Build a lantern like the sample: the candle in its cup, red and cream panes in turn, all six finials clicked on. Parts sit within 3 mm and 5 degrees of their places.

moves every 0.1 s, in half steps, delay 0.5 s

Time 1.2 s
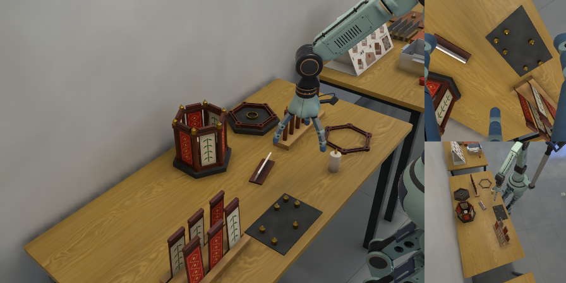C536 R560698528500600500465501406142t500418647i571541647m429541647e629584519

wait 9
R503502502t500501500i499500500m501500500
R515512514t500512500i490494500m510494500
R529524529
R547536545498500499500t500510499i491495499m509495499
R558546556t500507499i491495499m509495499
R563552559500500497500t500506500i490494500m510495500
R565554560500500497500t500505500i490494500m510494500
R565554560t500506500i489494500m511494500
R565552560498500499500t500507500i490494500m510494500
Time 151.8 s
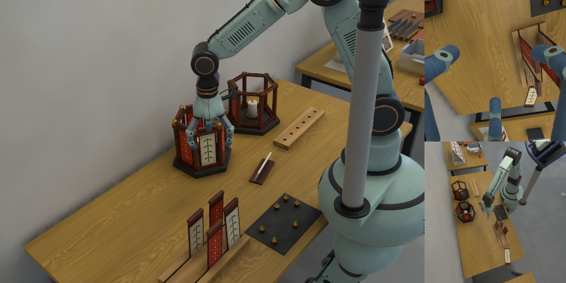C536 R490688513500600500512500401095t500444647i548528647m452528647e562577510

hold
B500502500
B500507500
B500512500
B500516500
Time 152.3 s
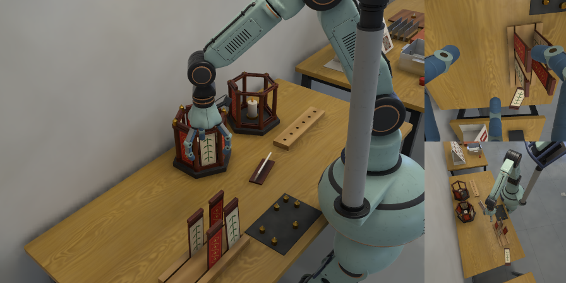C536 R487691507500600500524500403095t500444647i548528647m452528647e559578508

B500520500
B500524500
B500528500
B499531500
B499534500
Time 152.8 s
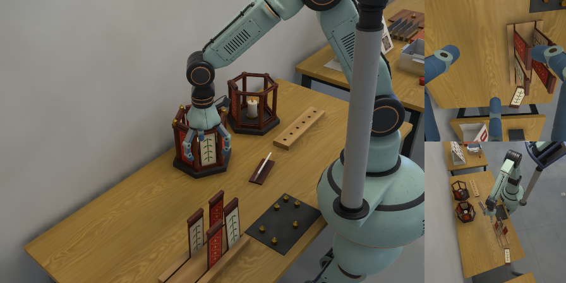C536 R486690505500600500524500403095t500444647i548528647m452528647e557578506

B500535500
B500536500
B500538500
B500537500
B500537501
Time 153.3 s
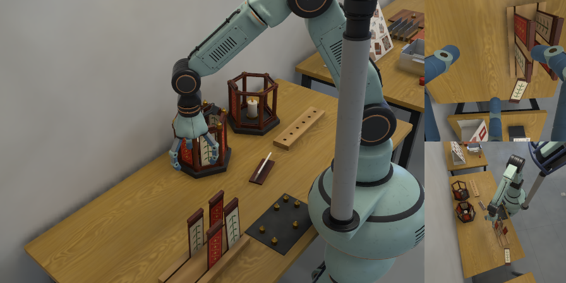C536 R477691495500600500524500403095t500444647i548528647m452528647e549578496

B499536501
B499534500
B500532500
B500529500
B500526500
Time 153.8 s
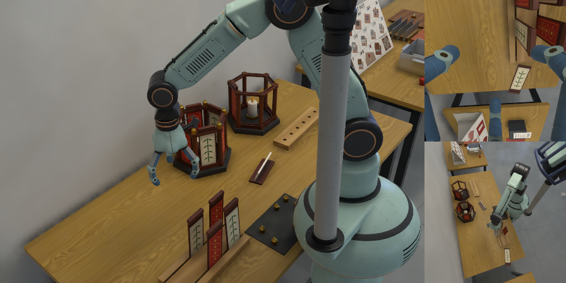C536 R464691479500600500524500403095t500444647i548528647m452528647e535578481

B500521500
B500517500
B500513500
B500509500
hold
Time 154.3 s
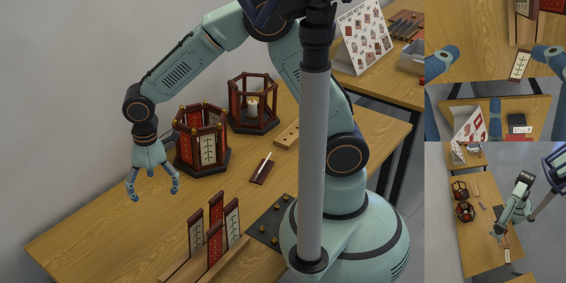C536 R452691465500600500524500403095t500444647i548528647m452528647e524578467

hold
hold
R498508493500516500500
R492518481500532500500
R492522477500538500500
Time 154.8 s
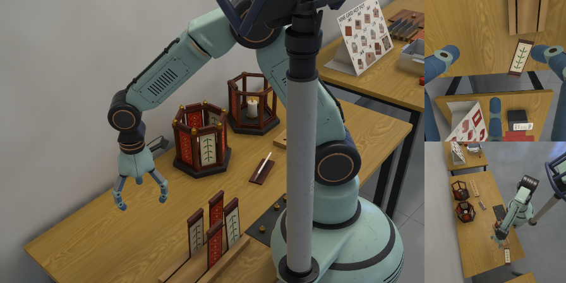C536 R446691459500600500524500403095t500444647i548528647m452528647e518578460

R493522480500538500500
R493520480500540500500
R493520480500540500500
R494522478500538500500
R493522480500538500500
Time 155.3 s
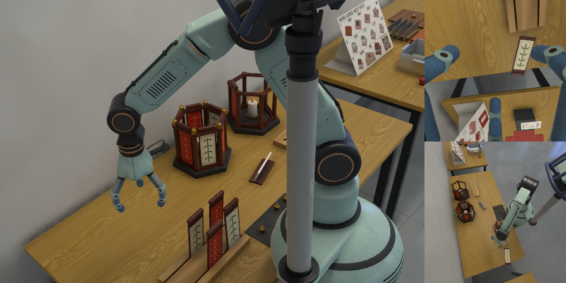C536 R446692457500600500513500401095t500444647i548528647m452528647e516579460

R493520480498538499500
R493520480498538499500
R491520478499538502500
R493522480499538502500
R493522480500538500500
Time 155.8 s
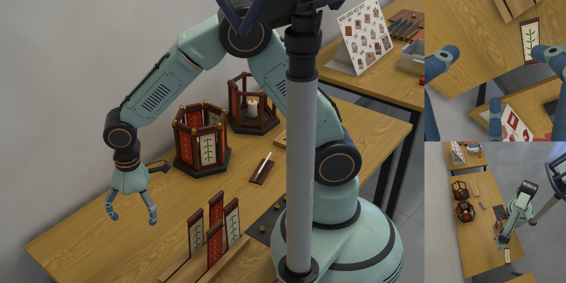C536 R444698451500600501476501403095t500444647i548528647m452528647e512581457

R494522478500538500500
R494520478500538500500
R493520480500538500500
R493522480500538500500
R491522478500538500500
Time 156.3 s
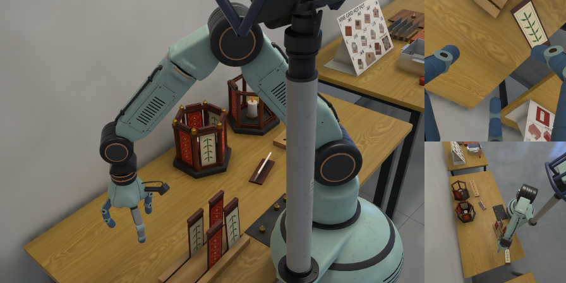C536 R441704446500600500443500418095t500444647i548528647m452528647e507585455

R493520480500538500500
R493520480500538500500
R493522480499540502500
R493522480499538502500
R493520480500538500500
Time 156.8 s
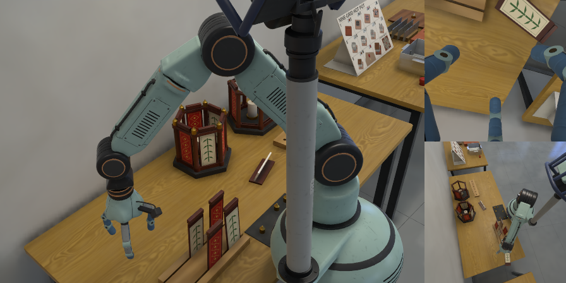C536 R440710440500600500418500443095t500444647i548528647m452528647e503588452

R493522480500538500500
R493522480500538500500
R493522480498538499500
R493522480498538499500
R493522480500538500500
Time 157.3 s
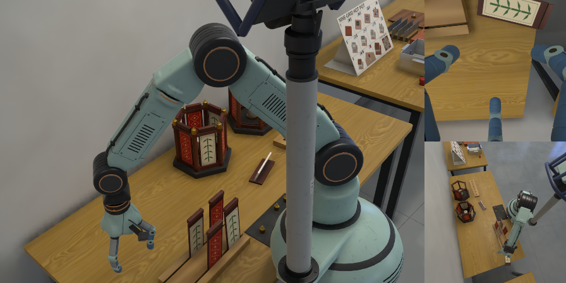C536 R437716434500600500403500477095t500444647i548528647m452528647e499592448

R493522480499538502500
R494522478499538502500
R494522478500538500500
R493520480500538500500
R493522480500538500500
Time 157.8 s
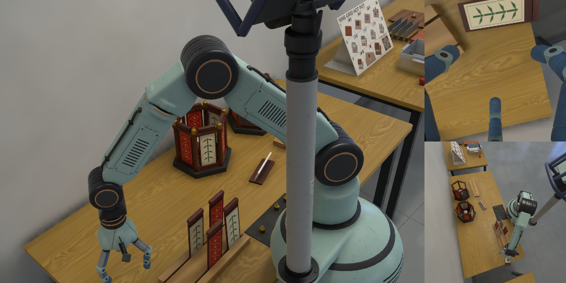C536 R435722429501600500401501513095t500444647i548528647m452528647e494597445

R493522480500538500500
R493522480500538500500
R493522480500538500500
R493524480500538500500
R491524478500538500500
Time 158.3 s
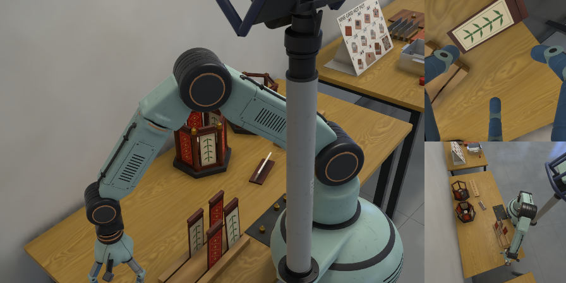C536 R433728423500600500412500547095t500444647i548528647m452528647e491602441

R493524480500538500500
R493522480499538502500
R493524480500538500500
R493524480500538500500
R494526478500538500500
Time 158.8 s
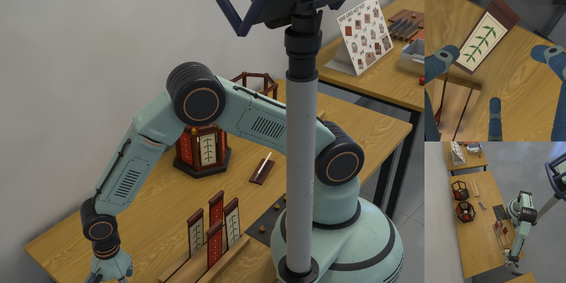C536 R431734417500600500435500576095t500444647i548528647m452528647e487607437

R491526478500538500500
R493528480500536500500
R495528484499530502500
R497518490499516502500
R500506497500506500500
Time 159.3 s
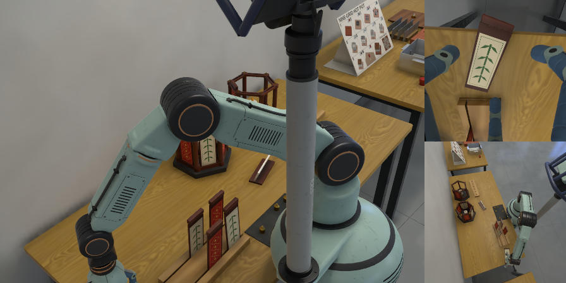C536 R429740412501600500466500594095t500444647i548528647m452528647e484614434

R500500500
hold
Rt500502500i499499500m493504500
Rm494503500
Rt500501500m491505499
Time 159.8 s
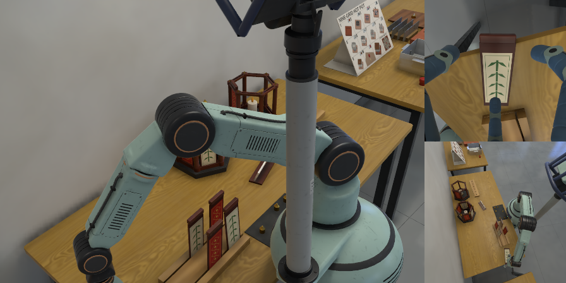C536 R428747407500600500494500600095t500444647i548528647m452528647e482620430

Rm491505498
Rm491505498
Rm491505498
Rm492505497
Rm492505497
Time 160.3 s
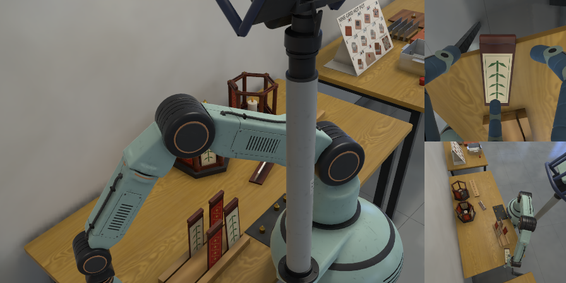C536 R428747407500600500494500600098t500446647i548527647m446531647e482620430

Rm492505497
hold
Rm496503499
Rt500501500m496502499
hold
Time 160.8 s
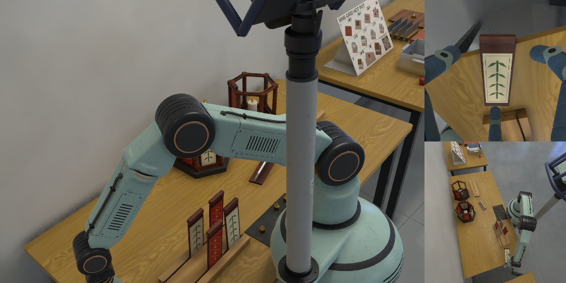C536 R428747407500600500494500600108t500446647i548527647m433538644e482620430

R500502500t500502500m496502499
R499516502502500497500
R496530502504500495500m497502499
R493540500505500494500m497502499
R494542501506500492500m497502499
R494536501505500494500t500501500m497502499
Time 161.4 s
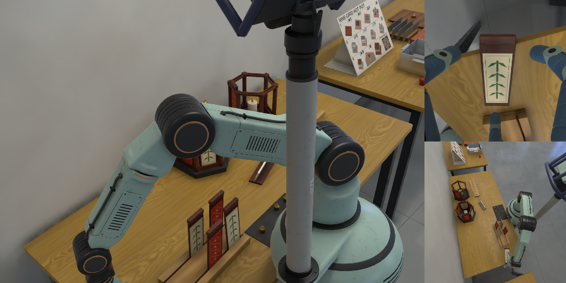C536 R428747407500600500494500600114t500447647i548527647m424544641e482620430

R497528500t500501499m497502498
R499522502501498498500m496502498
R500518500
R500518500500500500500t500501500m497501499
R498516499m497502499
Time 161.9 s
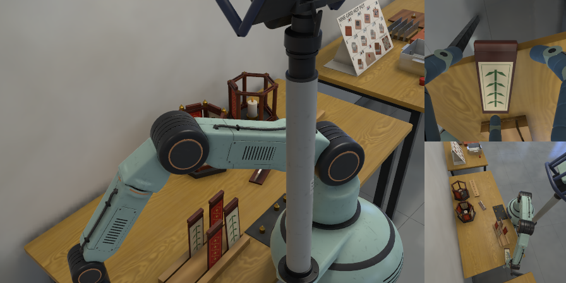C536 R427756407506600504494496600118t500448647i548527647m419547639e479629429

R498510499m497502498
R500504500m497502498
Rm498501498
hold
hold
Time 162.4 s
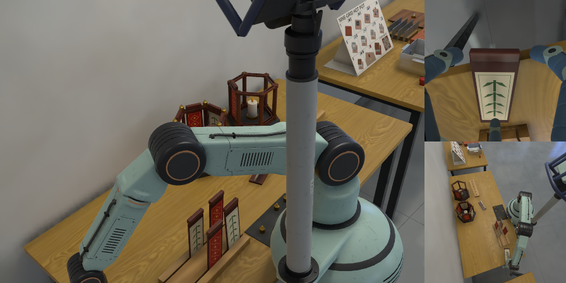C536 R426762407507600505493496600121t500449646i548527647m414550637e477635428

R504498501
R507498500
hold
hold
hold
Rt500501500
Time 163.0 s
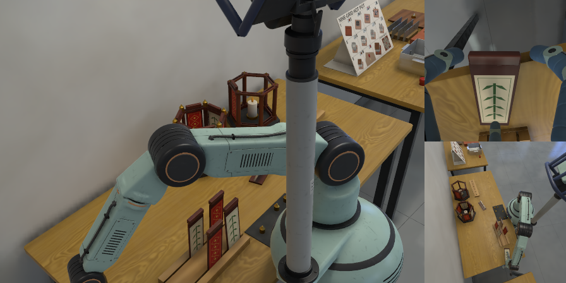C536 R426763407507600505494496600123t500450646i548527647m410552634e477636428

Rt500506499i491495500
Rt500512500
Rt500511499i492496500
Rt500508499i492496499
R502500501i491496499
Rt500505499
Rt500505498
Rt500506498
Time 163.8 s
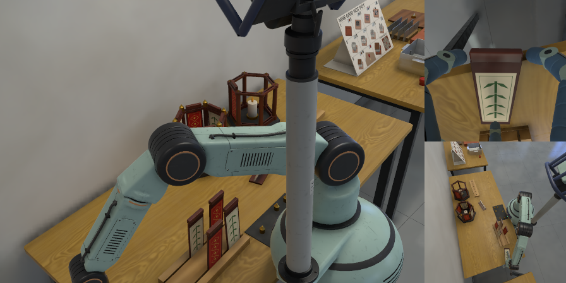C536 R427762407507600505494496600115t500456646i542524647m410552634e477635428

Rt500506499
Rt500506499
Rt500506500
hold
hold
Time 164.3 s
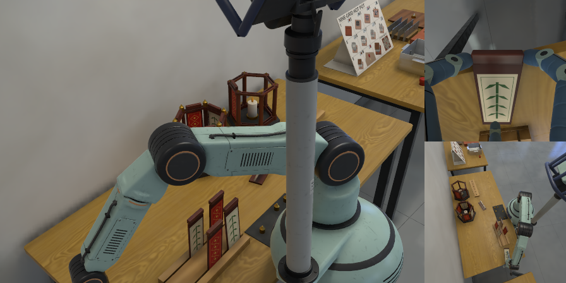C536 R427762407507600505493496600109t500462645i539522647m410552634e477635428

R502478501504502495500
R503456502506502492500
R505442504508500489500
R508438506510500487500
R511436508510500487500
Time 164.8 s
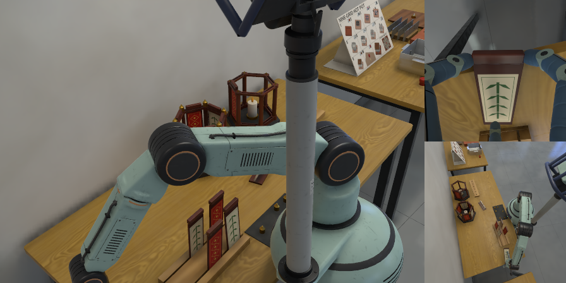C536 R427762407507600505493496600108t500463645i539523647m410552634e477635428

R516438509510500487500
R520440513509500484500
R522442517509500484500
R527446520511500486500
R531448523511500486500
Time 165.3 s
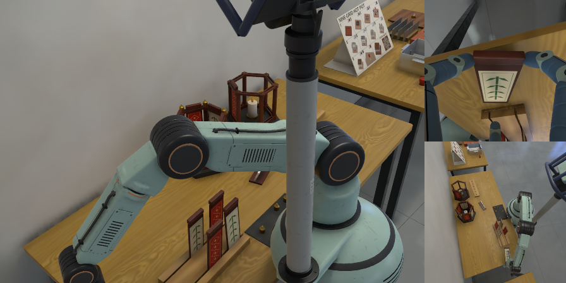C536 R428751408514598510493491599108t500463646i538525647m410552634e479630427

R537452525511500486500
R538454526510500487500
R541460528509500484500
R540464530509500484500
R535464526508500489500
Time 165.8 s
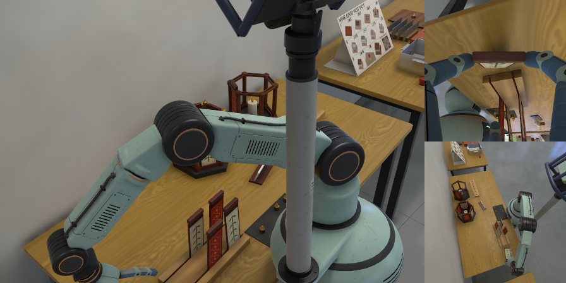C536 R435734413527595519492483598108t500463646i537525647m410552634e482622428

R530462520507500490500
R517460510
R505458504501500498500
R502466501493500510500
R503474502486500519500
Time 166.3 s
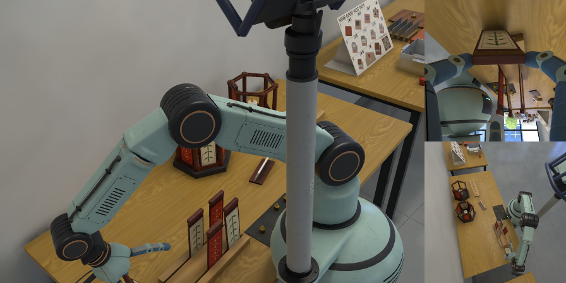C536 R445722420538588526489476596108t500463646i537525647m410552634e485614431

R506478505483500527500
R506480505480500530500
R506480505477500531500
R506480505477500531500
R506480505479502532500
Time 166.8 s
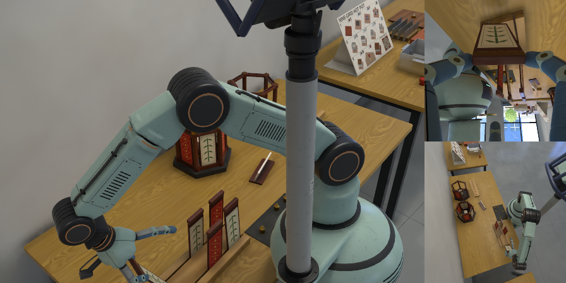C536 R450712423539588527489475596108t500463646i537525647m410552634e490605433

R505480504481502528500
R503488502488500516500
hold
hold
R498500499500500500500
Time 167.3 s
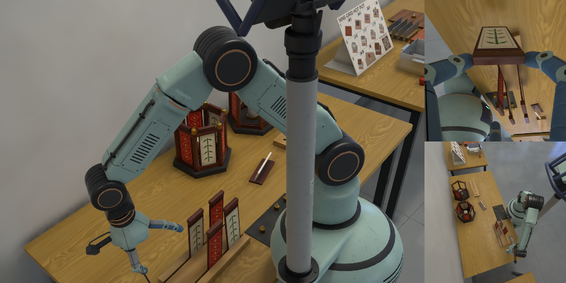C536 R451707424514599510493491599108t500463646i537525647m410552634e504589441

hold
R498488503499498502500
R491470508499494502500
R488450516499490502500
R484434525498488503500
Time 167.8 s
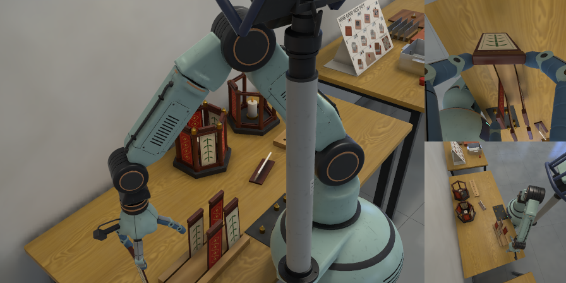C536 R451705424500600500494500600107t500463646i537525647m410552634e511583445

R484430538498486503500
R486434549499484504500
R490440557499484504500
R493448567498484503500
R495454571499486502500
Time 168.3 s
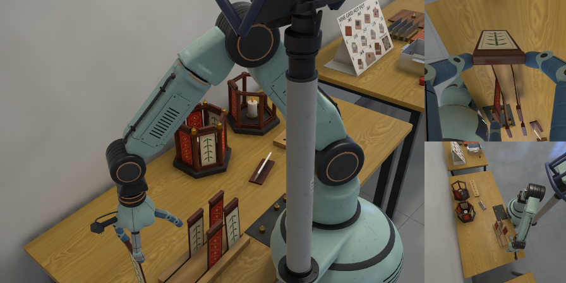C536 R449699426499600499490501599107t500463646i537525647m410552634e514581447

R495460574500486503500
R497460575499486504500
R498460576499486504500
R498460576499486504500
R497462575499486502500
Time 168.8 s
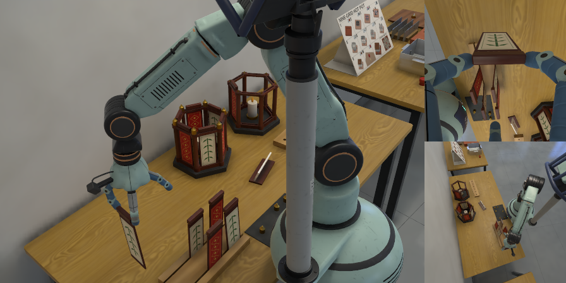C536 R446681439495600497476502597107t500463646i537525647m410552634e523575455

R497468565499488502500
R496476549500490503500
R497484530
R500492513
hold
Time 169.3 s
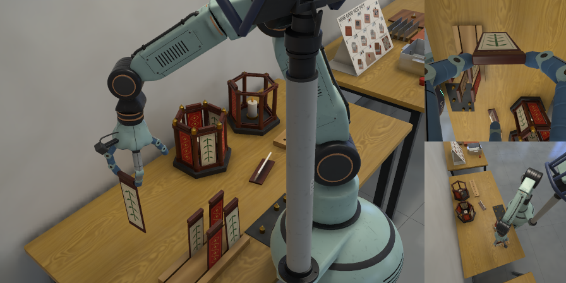C536 R445670460492600494463502593107t500463646i537525647m410552634e530573461

hold
hold
hold
hold
R498500499
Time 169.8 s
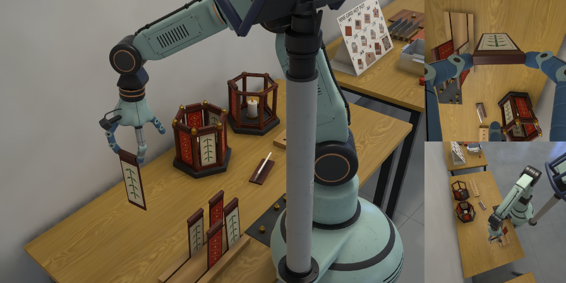C536 R445664471492599493456502590107t500463646i537525647m410552634e531572464

hold
hold
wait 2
B500498500
B500494500
R502500501 B500491500
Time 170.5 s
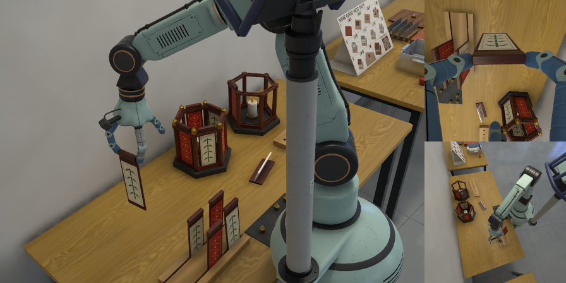C536 R445664471492599493456502590107t500463646i537525647m410552634e531572464

B501488500
B501485500
B501482500
B501479500
B501476500
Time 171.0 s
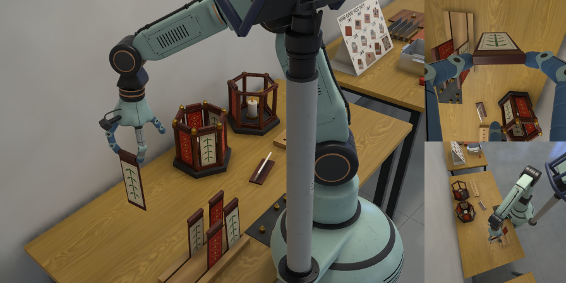C536 R445665472492599494456502590107t500463646i537525647m410552634e532572465

B501475500
B501472500
B501470500
B502468500
B502467500
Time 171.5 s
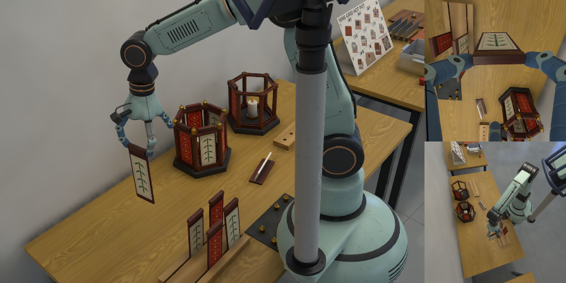C536 R451665479492599494456502590107t500463646i537525647m410552634e537572472

B502464500
B501463500
B501462500
B502462500
B502461500
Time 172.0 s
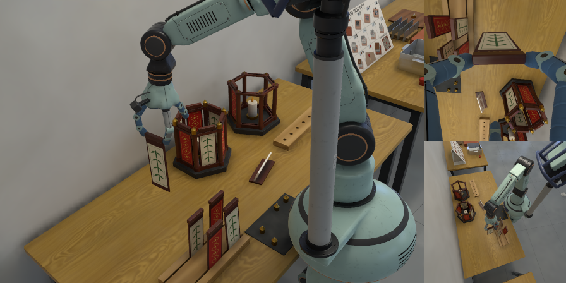C536 R461665491492599493456502590107t500463646i537525647m410552634e547572484

B502461500
B502460499
B502460499
B501461500
B501462500
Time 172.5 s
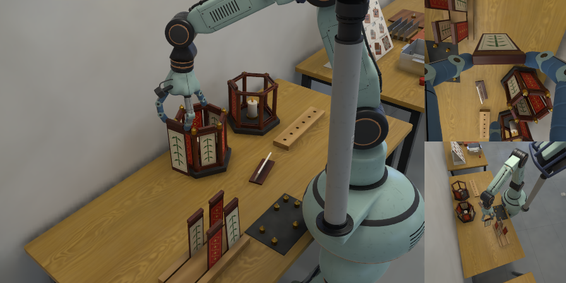C536 R473665507492599493456502590107t500463646i537525647m410552634e559572500

B502463500
B502464500
B502465500
B501467500
B501469500
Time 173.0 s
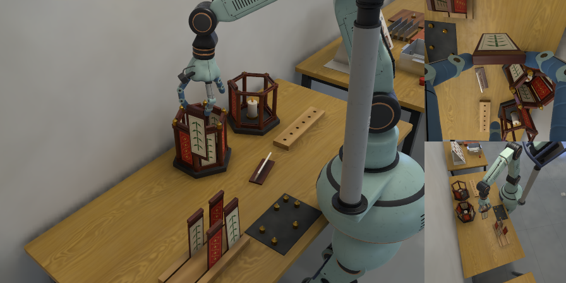C536 R487665524492599493456502590107t500463646i537525647m410552634e573572517

B501470500
B501472500
B501474500
B501477500
B501480500
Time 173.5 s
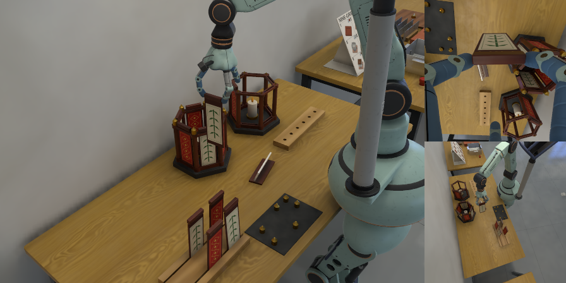C536 R499665539492599493456502590107t500463646i537525647m410552634e585572532

B501483500
B501485500
B501488500
B500491500
B500495500
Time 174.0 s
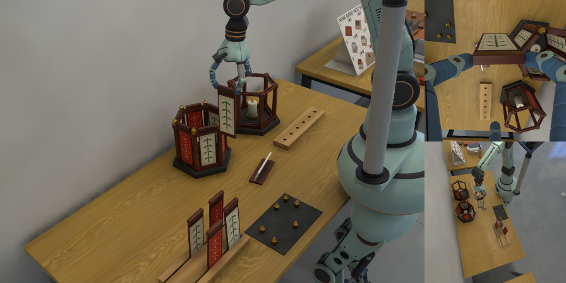C536 R508665551492599493456502590107t500463646i537525647m410552634e594572543

hold
hold
hold
hold
hold
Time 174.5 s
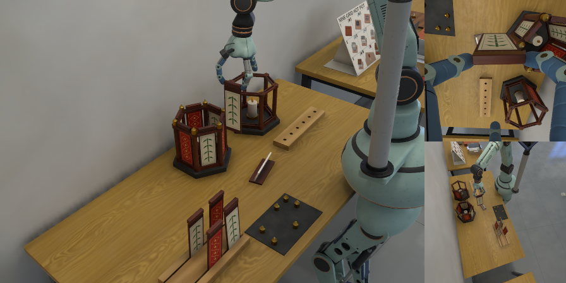C536 R513665557492599493456502590107t500463646i537525647m410552634e599572549

R507500525500496500500
R511500553500492500500
R516500579500490500500
R520502594500488500500
R523504604500486500500
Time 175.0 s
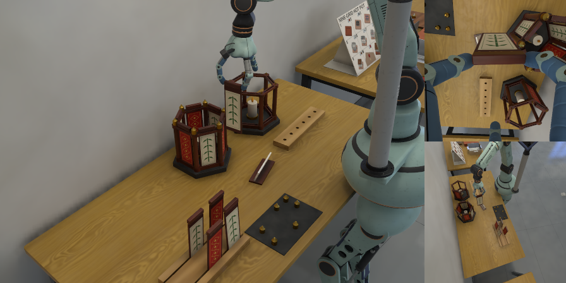C536 R513665557492599493456502590107t500463646i537525647m410552634e599572550

R521504605502484501500
R521504605503484500500
R521504605501486498500
R523504607501486498500
R523506607503486500500
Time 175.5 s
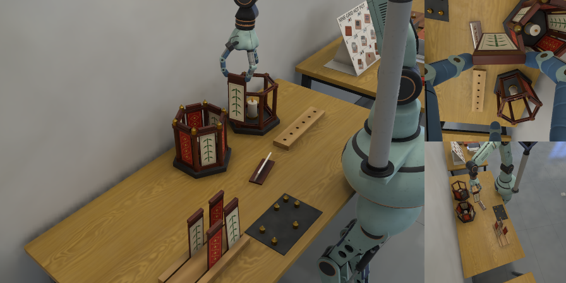C536 R516665572492599492450503586107t500463646i537525647m410552634e600573554

R521508605502484501500
R523508604502486501500
R521512603503486500500
R520514594501486498500
R515518574501490498500
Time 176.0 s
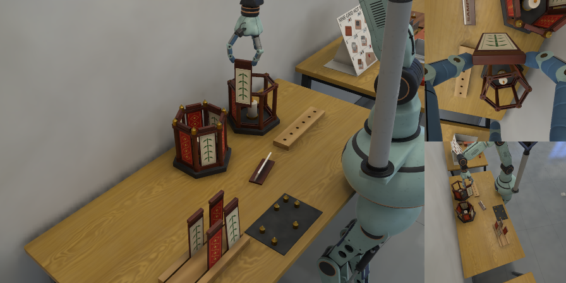C536 R523666601494599491438503578107t500463646i537525647m410552634e597575563

R510518550502494501500
R505512524
hold
hold
hold
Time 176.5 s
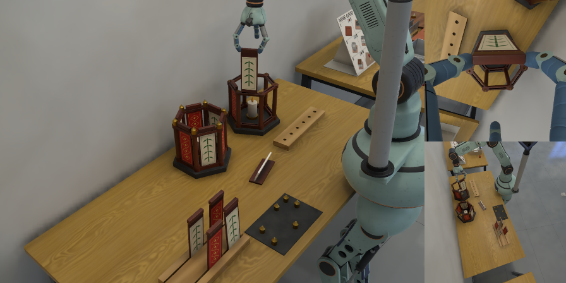C536 R529669629495599490428503569107t500463646i537525647m410552634e593582577

R496506502501498498500
R493510502502498497500
R494508501
hold
hold
